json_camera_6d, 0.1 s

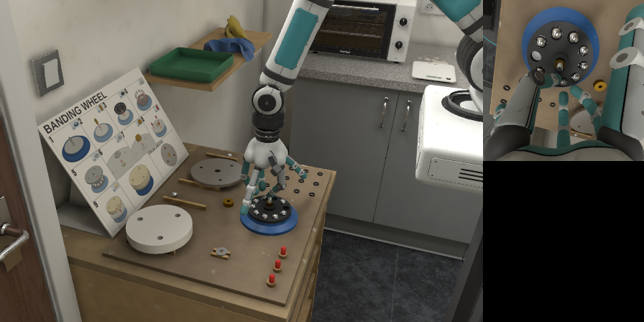R 57 73 1151, -2 86 51, -72 -37 59, 23, tips 0 -19 147, 111 -36 131, 12 16 147, -11 16 147, -110 -36 131. Base. Camera 1562, 2 -86 -51
{"arm": {"position": [0.057, 0.073, 1.151], "rotation": [-0.697, 0.351, -0.626, -0.717, -0.366, 0.593], "gripper": 0.023, "thumb": [0.000, -0.019, 0.147], "index": [0.111, -0.036, 0.131], "middle": [0.012, 0.016, 0.147], "ring": [-0.011, 0.016, 0.147], "little": [-0.110, -0.036, 0.131]}, "base": [0.000, 0.000, 0.000]}

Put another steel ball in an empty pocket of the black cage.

{"arm": {"position": [0.033, 0.059, 1.147], "rotation": [-0.690, 0.355, -0.630, -0.723, -0.363, 0.588], "gripper": 0.023, "thumb": [0.000, -0.019, 0.147], "index": [0.112, -0.036, 0.129], "middle": [0.012, 0.016, 0.147], "ring": [-0.011, 0.016, 0.147], "little": [-0.113, -0.036, 0.130]}, "base": [0.000, 0.000, 0.000]}
